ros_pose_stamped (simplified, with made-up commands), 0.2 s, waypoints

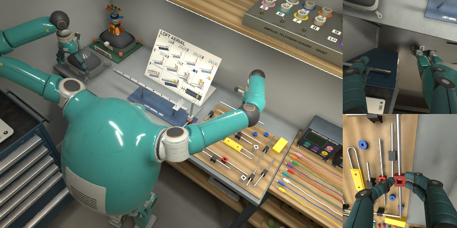R 574 -395 90, -12 1 -99, 99 -8 -12, 19, tips 0 -19 145, 12 18 146, -12 17 147. L 215 377 334, 0 0 -100, 0 -100 0, 126, tips 0 75 145, 12 -74 147, -12 -74 147. Base. Camera -432 -409 1186, 57 24 -78, 46 -89 6
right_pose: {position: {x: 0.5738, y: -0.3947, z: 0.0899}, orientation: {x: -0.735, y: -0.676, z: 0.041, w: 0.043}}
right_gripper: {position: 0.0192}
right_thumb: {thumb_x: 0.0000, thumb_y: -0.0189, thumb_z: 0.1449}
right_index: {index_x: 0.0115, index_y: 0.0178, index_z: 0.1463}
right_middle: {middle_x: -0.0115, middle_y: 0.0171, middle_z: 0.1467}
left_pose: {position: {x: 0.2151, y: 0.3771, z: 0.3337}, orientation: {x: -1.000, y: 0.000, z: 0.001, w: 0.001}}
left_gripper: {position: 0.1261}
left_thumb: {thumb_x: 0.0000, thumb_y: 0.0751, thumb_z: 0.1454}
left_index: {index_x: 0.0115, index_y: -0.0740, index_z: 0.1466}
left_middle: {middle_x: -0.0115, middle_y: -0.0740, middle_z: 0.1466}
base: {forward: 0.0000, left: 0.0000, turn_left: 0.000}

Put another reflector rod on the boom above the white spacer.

right_pose: {position: {x: 0.5581, y: -0.3740, z: 0.1247}, orientation: {x: -0.681, y: -0.730, z: 0.039, w: 0.043}}
right_gripper: {position: 0.0044}
right_thumb: {thumb_x: 0.0000, thumb_y: -0.0071, thumb_z: 0.1406}
right_index: {index_x: 0.0115, index_y: 0.0083, index_z: 0.1433}
right_middle: {middle_x: -0.0115, middle_y: 0.0068, middle_z: 0.1435}
left_pose: {position: {x: 0.2149, y: 0.3771, z: 0.3334}, orientation: {x: -1.000, y: 0.000, z: 0.001, w: 0.001}}
base: {forward: -0.0001, left: 0.0000, turn_left: 0.000}
